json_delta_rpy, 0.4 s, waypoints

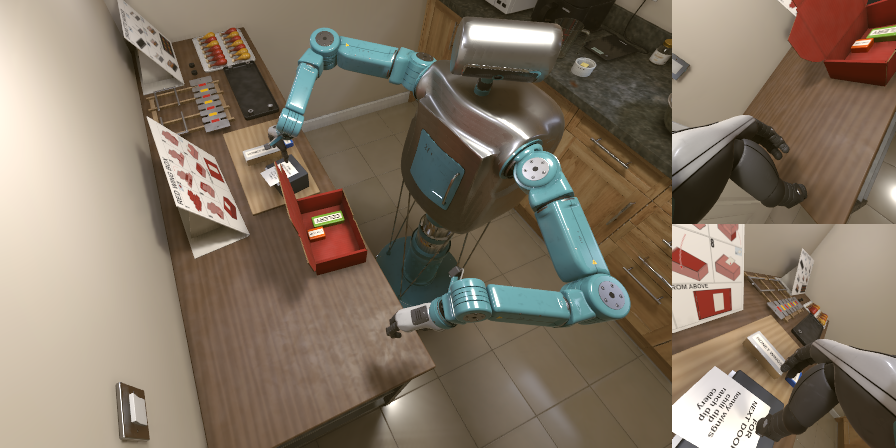R 492 -380 1022, -2 0 -100, 4 -100 0, 72, tips 15 3 124, 21 90 125, 4 91 125. L 463 361 1048, -13 6 -99, -90 42 14, 50, tips 15 -15 124, 21 -80 125, 4 -79 125. Base. Camera 746 509 1897, -26 -50 -83, -88 48 -1

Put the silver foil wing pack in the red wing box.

{"right": {"position": {"x": 31.6, "y": -117.4, "z": -9.4}, "rotation": {"roll": -0.1, "pitch": -0.9, "yaw": -6.1}, "thumb": {"thumb_x": 0.0, "thumb_y": -0.2, "thumb_z": 0.0}, "index": {"index_x": 0.0, "index_y": 0.2, "index_z": 0.0}, "middle": {"middle_x": 0.0, "middle_y": 0.2, "middle_z": 0.0}}, "left": {"grip": 0.53, "thumb": {"thumb_x": 0.2, "thumb_y": 0.5, "thumb_z": 0.5}, "index": {"index_x": 0.0, "index_y": 0.0, "index_z": 0.4}, "middle": {"middle_x": 0.0, "middle_y": 0.1, "middle_z": 0.2}}, "base": {"forward": -0.1, "left": 0.2, "turn_left": 0.0}}
